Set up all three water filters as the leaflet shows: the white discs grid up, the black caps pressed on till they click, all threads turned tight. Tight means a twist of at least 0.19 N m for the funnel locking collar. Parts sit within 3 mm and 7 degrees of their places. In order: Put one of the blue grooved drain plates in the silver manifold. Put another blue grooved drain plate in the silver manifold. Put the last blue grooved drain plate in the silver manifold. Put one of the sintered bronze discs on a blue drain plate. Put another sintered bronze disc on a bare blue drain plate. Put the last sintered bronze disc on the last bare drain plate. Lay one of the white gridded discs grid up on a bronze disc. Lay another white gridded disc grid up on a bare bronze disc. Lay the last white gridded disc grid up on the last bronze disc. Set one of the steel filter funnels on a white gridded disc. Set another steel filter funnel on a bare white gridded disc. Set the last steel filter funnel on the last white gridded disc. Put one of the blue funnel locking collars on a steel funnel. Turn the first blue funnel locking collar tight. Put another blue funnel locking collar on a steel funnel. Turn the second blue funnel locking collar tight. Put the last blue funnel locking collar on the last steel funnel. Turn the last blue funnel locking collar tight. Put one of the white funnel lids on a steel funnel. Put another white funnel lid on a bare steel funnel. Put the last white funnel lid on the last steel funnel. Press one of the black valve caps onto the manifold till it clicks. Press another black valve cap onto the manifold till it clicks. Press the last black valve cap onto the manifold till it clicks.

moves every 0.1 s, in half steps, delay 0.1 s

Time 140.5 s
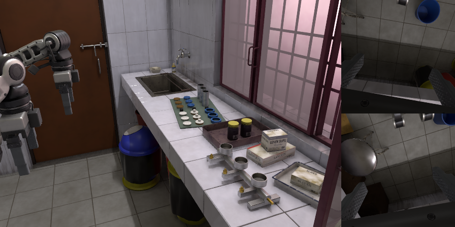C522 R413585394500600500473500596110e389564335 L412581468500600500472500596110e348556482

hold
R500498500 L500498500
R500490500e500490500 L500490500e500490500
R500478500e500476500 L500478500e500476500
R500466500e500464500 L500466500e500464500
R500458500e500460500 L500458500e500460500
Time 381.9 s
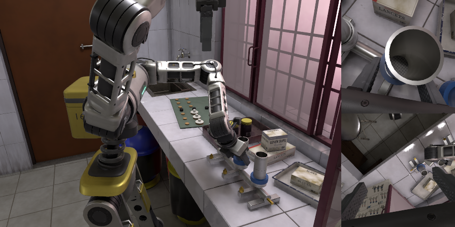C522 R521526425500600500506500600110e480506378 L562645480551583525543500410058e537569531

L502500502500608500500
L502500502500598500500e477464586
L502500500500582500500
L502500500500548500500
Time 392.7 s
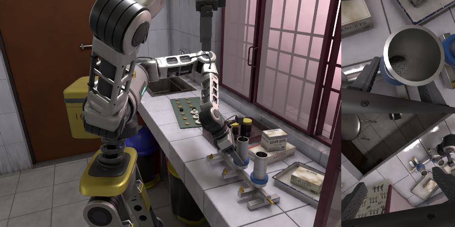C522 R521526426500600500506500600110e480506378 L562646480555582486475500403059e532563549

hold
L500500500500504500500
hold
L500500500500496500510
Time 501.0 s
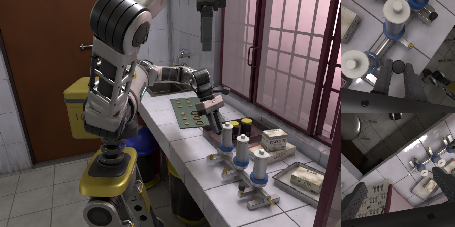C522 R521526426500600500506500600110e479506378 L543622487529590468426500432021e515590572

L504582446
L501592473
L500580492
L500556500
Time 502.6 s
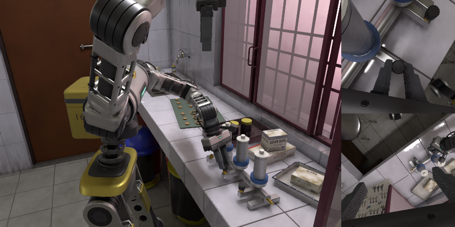C522 R521526426500600500506500600110e479506378 L546650474528590467425500434021e516603563

L500518500
L498518500
L500518500
hold
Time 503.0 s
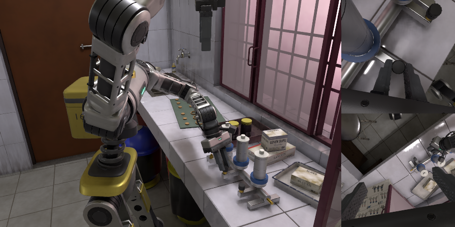C522 R520526426500600500506500600110e479506378 L546651474529589466424500434021e515603563

hold
L500510500
L500502500
L500498500
L500496500
hold
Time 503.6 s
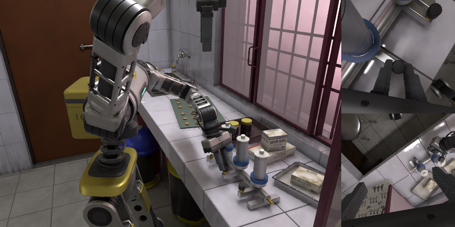C522 R521526425500600500506500600110e479506378 L546651474528590467424500434021e516603563

hold
hold
L500498500500500500513
hold
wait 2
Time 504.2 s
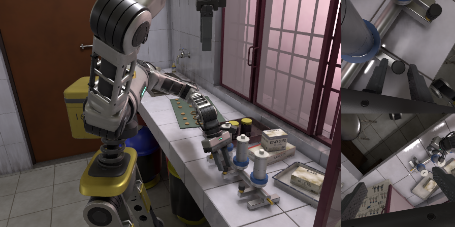C522 R521526426500600500506500600110e479506378 L546651474528590467424500435034e516603563

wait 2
L498484502
L497460505
L496432511
L495412519
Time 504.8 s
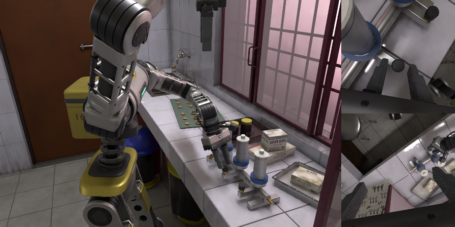C522 R521526426500600500506500600110e479506378 L546645475528590467424500434034e517600564

L496404533
L494404546
L496414564
L498428576500498500500
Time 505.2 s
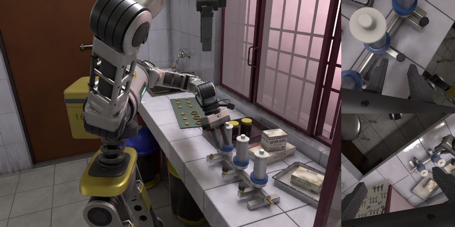C522 R521526425500600500506500600110e479506378 L545625483529590467424500434034e515589572

L500448577500486500500
L502466575500474500500
L504478577500466502500
L506484586500464502500
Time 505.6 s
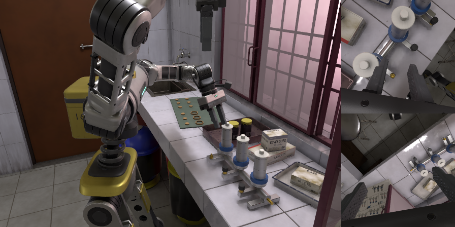C522 R521526425500600500506500600110e479506378 L545614501533590472436500423034e505582583

L504490599502466500500
L504496609502468500500
L505500611500470500500
L505500613500472500500
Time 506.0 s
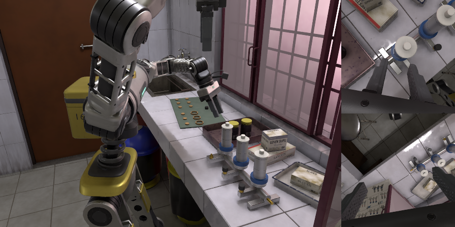C522 R521526426500600500506500600110e479506378 L546613521539590480454500411034e486575594

L505500613500474500500
L505500613500474500500
L505500615502472500500
L503500615502472500500
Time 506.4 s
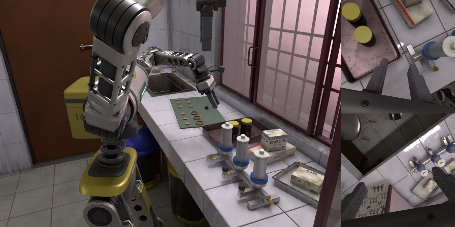C522 R521526426500600500506500600110e479506378 L547613545542590488473500404034e467565598

L503500613500472500500e439472499
L503500613500472500500
L505498613500472500500
L503500613500472502500
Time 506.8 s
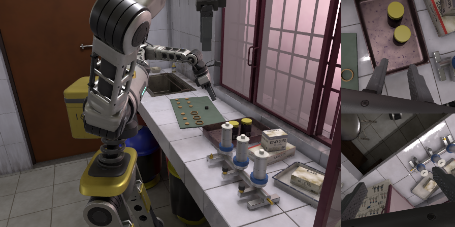C522 R521526426500600500506500600110e479506378 L547613569544590497493500400034e456559597

L503500613502472500500
L503500613502472500500
L501500614500472500500
L503500613500472500500
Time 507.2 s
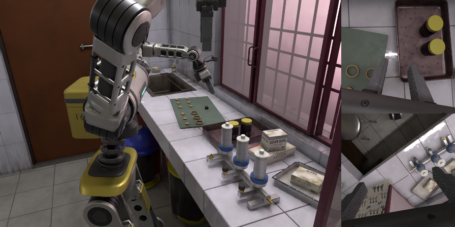C522 R521526426500600500506500600110e479506378 L548613594543590506514500401034e453557597

L503500613502472500500e509510502
L503500611502472500500
L503500611500472500500
L501500614500472500500
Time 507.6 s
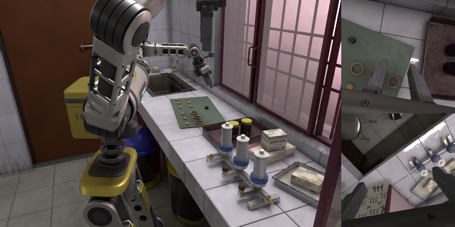C522 R521526426500600500506500600110e479506378 L548613618541590515534500406034e456559597

L503502611502472500500
L502504609502470500500
L502518595502472500500
L501534581502476500500
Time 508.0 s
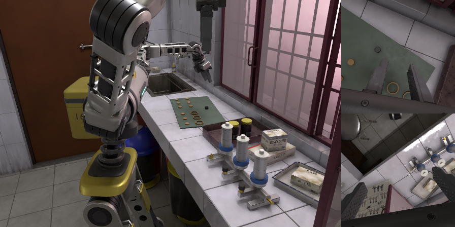C522 R521526426500600500506500600110e479506378 L548613641537590523553500415034e464563598

L502564563502484500500
L502590544
L504604522
L501608508
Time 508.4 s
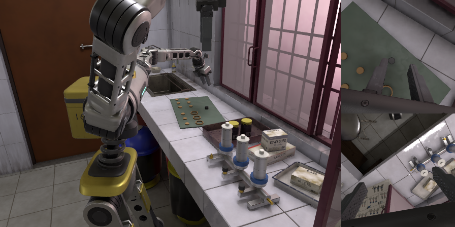C522 R521526426500600500506500600110e479506378 L548628654535590526561500420034e472569598

L500608500
L500600500
L502578500
L500554498
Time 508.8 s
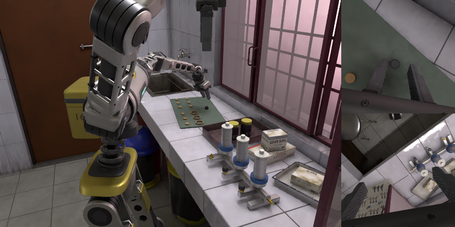C522 R521526426500600500506500600110e479506378 L548650654535590526560500420034e478576596

L498528498
L500508500
hold
hold
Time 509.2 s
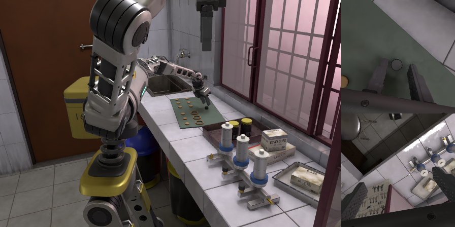C522 R521526426500600500506500600110e479506378 L548655654535590527560500420034e479578596

L500514500
L500528500
L500534502
L498528502
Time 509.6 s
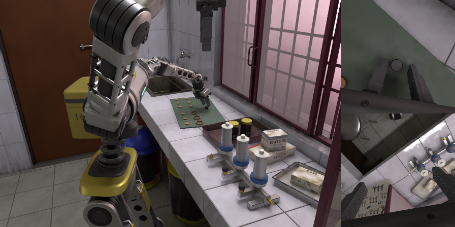C522 R521526426500600500506500600110e479506378 L548659654535590527560500420034e481581595

L498516500
hold
hold
L500500500500500500476
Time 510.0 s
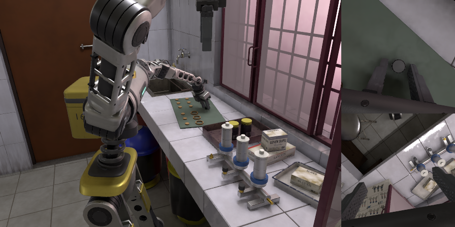C522 R521526426500600500506500600110e479506378 L548662654535590527560500420034e481583594

hold
hold
hold
hold
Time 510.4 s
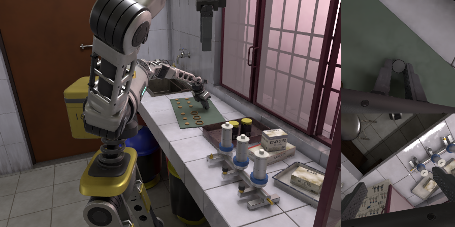C522 R521526426500600500506500600110e479506378 L548662654535590527560500420021e481583594

hold
L502482500
L502460498
L498432488
L497416472
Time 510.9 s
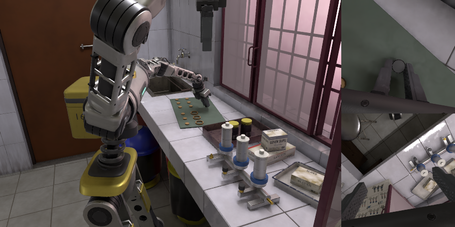C522 R521526426500600500506500600110e479506378 L548654653535590527561500420021e478577596

L494416448
L492430424
L490456404
L490478394e453466501
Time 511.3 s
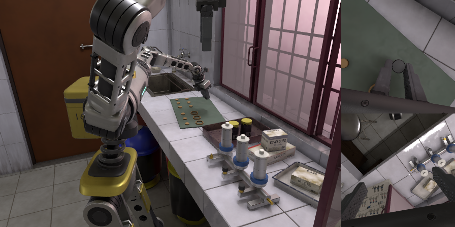C522 R521526426500600500506500600110e479506378 L547639638535590527561501420021e465564598

L489494388
L489498388
L489502388
L489502388
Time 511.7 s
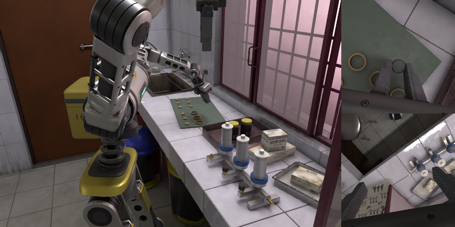C522 R521526426500600500506500600110e479506378 L545638615535590527561500420021e459560598

L489502388
L489502390
L489502390
L489502388
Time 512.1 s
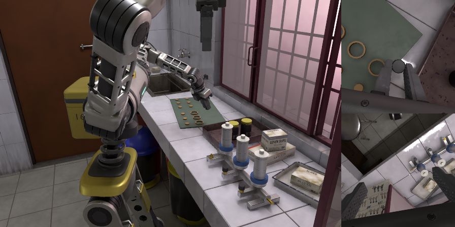C522 R521526426500600500506500600110e479506378 L542638591535590527560500420021e460560598

L489500388
L487500390
L487502390
L489502390
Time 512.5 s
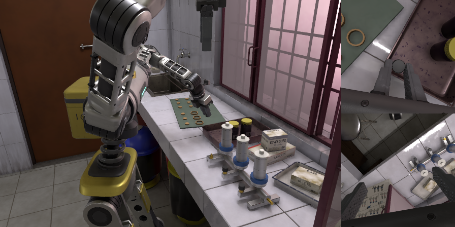C522 R521526426500600500506500600110e479506378 L540638567535590527561500420021e469567598

L489502390
L489500390
L489500388e593570464
L489500390
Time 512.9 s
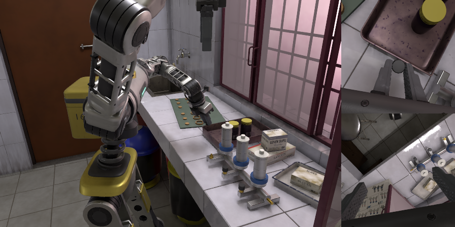C522 R521526426500600500506500600110e479506378 L537638544535590526561500420021e486582593

L489500390
L487502388e601562420
L487502388e605536409
L489502390e604512405
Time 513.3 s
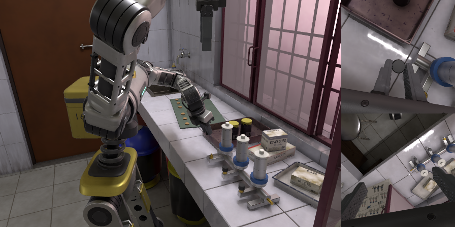C522 R521526426500600500506500600110e479506378 L535638520535590527561500420021e508594577

L490508394498500502500e595496399
L490514404e579484400
L491524430e551484427
L495528460e527490458
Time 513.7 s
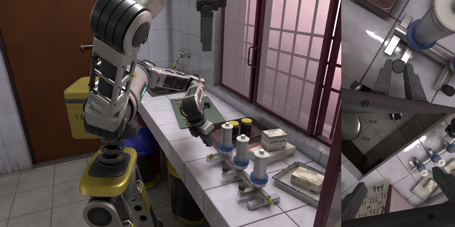C522 R521526425500600500506500600110e479506378 L533641500534590527561500421021e525592557

L499520484e509498482
L499508496500502500500e503498495
hold
hold
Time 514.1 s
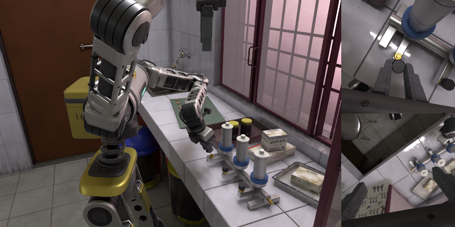C522 R521526426500600500506500600110e479506378 L533644498535590526560500420021e526592555

L512504508e500486510
L523510516e501472518
L519514517e499478516
L510516508
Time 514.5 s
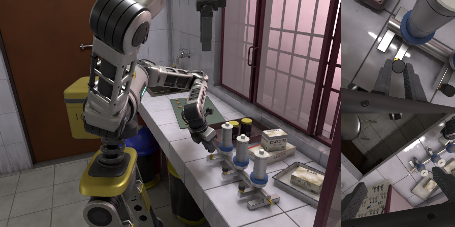C522 R521526426500600500506500600110e479506378 L536646501535590526560500420021e526588557

L503518504
L500520500
L500520500
L500520500
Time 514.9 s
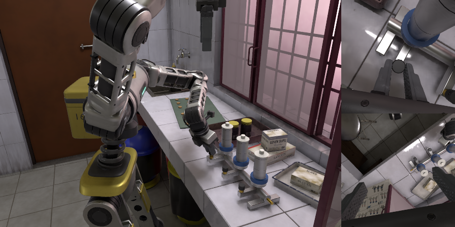C522 R521526426500600500506500600110e479506378 L537650501535590526560500420021e525590558

L500518500
L500516500
L500516500
hold
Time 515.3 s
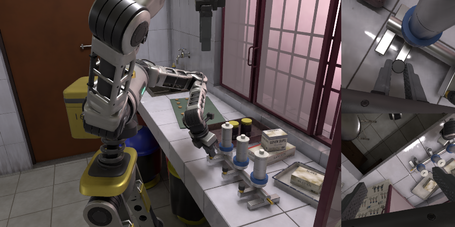C522 R520526426500600500506500600110e479506378 L537651501536589527560500420021e525590557

hold
L500508500
L500500500
L500496500
L500494500
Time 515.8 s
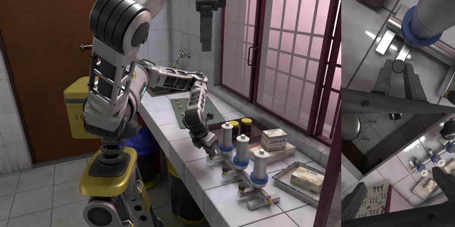C522 R521527426500600500506500600110e479506378 L537651501535590526560500420021e525590558

hold
hold
hold
L500496500500500500513
hold
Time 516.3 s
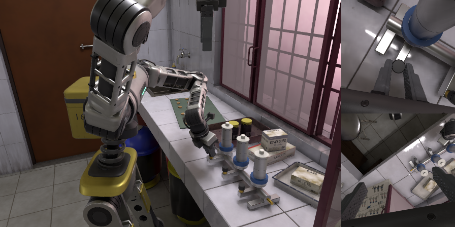C522 R521526426500600500506500600110e479506378 L537651501534590526560500420023e525590558

L498500498
hold
hold
hold
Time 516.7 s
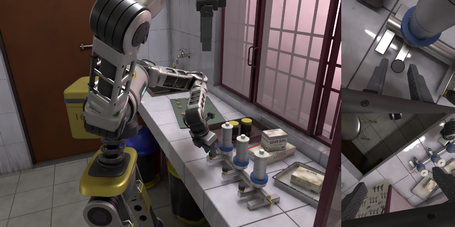C522 R521526426500600500506500600110e479506378 L537650501534590526560500420034e525590558

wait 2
L493484497
L487464494e509482494
L477436494e520450488
L467418500e526414487
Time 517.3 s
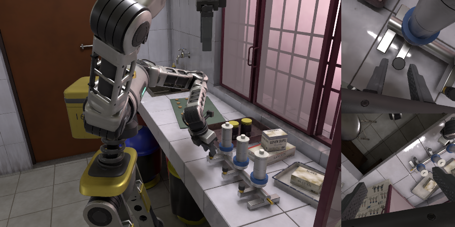C522 R521526426500600500506500600110e479506378 L535645500534590526560500420034e527585556

L461410509e521396490
Re498500500 L459414518e510394498
L465434519e500408500
L474456515e494434503
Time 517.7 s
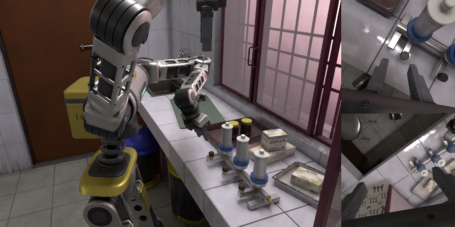C522 R521526425500600500506500600110e479506378 L527627502535590526560500420034e530564556

L487478507e496466501
Le499488496
hold
hold
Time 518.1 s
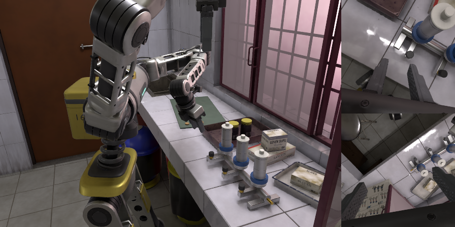C522 R521526426500600500505500600110e479505378 L524623504534590526560500420034e530559556

hold
hold
hold
hold
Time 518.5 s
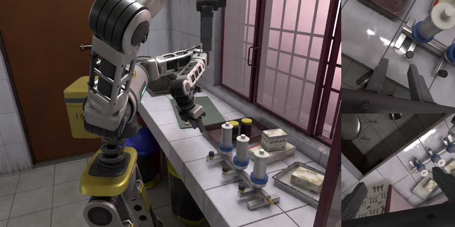C522 R521526426500600500506500600110e479506378 L524623504534590526560500420034e530560556

hold
hold
hold
hold
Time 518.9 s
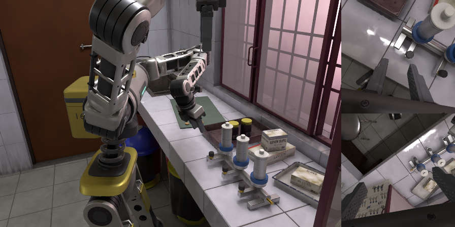C522 R521526426500600500506500600110e479506378 L524623504534590526560500420034e530560556

hold
hold
hold
hold
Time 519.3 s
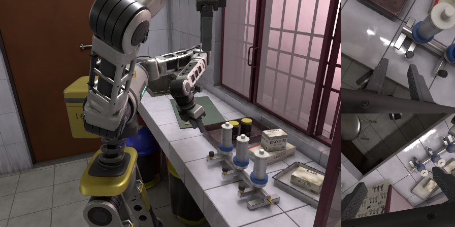C522 R521526426500600500506500600110e479506378 L524623504534590526560500420034e530560556

done
